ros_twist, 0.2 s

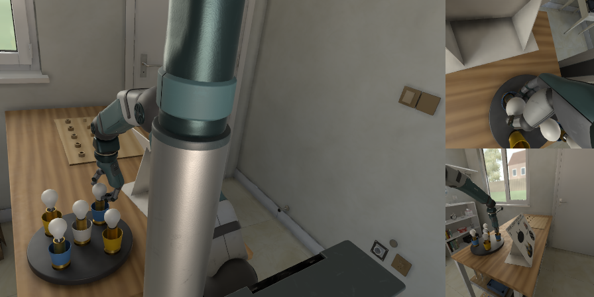R 672 36 155, 49 35 -80, -65 -46 -61, 38, tips 15 19 124, 22 72 125, 4 72 125. Base. Camera -235 280 796, 71 -55 -44, -55 -82 14

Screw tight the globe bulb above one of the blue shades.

twist: {linear: {x: -0.004, y: -0.001, z: 0.000}, angular: {x: 0.01, y: -0.01, z: -1.21}}
gripper: {position: 0.024}
thumb: {thumb_x: 0.000, thumb_y: 0.000, thumb_z: 0.000}
index: {index_x: 0.000, index_y: 0.000, index_z: 0.000}
middle: {middle_x: 0.000, middle_y: 0.000, middle_z: 0.000}
cmd_vel: {linear: {x: 0.000, y: 0.000}, angular: {z: 0.00}}
